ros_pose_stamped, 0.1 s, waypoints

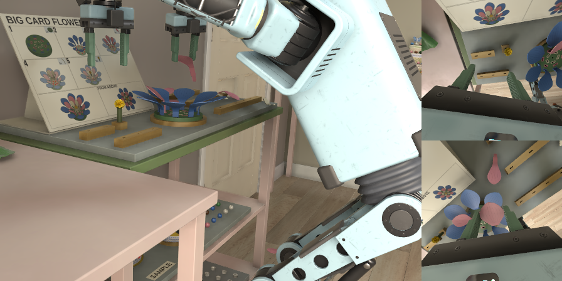R 474 -28 989, 12 -13 -98, -42 -91 7, 50. L 484 292 991, -1 0 -100, -36 -93 0, 71. Base. Camera -219 1121 1085, 44 -86 -25, -88 -47 5
right_pose: {position: {x: 0.4736, y: -0.0277, z: 0.9893}, orientation: {x: 0.973, y: -0.211, z: 0.075, w: 0.053}}
right_gripper: {position: 0.0504}
left_pose: {position: {x: 0.4843, y: 0.2916, z: 0.9908}, orientation: {x: 0.983, y: -0.186, z: -0.003, w: 0.001}}
left_gripper: {position: 0.0712}
base: {forward: 0.0000, left: 0.0000, turn_left: 0.000}

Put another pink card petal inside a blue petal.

right_pose: {position: {x: 0.4846, y: 0.0063, z: 0.9856}, orientation: {x: 0.955, y: -0.233, z: 0.173, w: 0.061}}
right_gripper: {position: 0.0480}
left_pose: {position: {x: 0.4852, y: 0.2912, z: 0.9909}, orientation: {x: 0.983, y: -0.186, z: -0.002, w: 0.001}}
base: {forward: -0.0002, left: 0.0004, turn_left: 0.000}
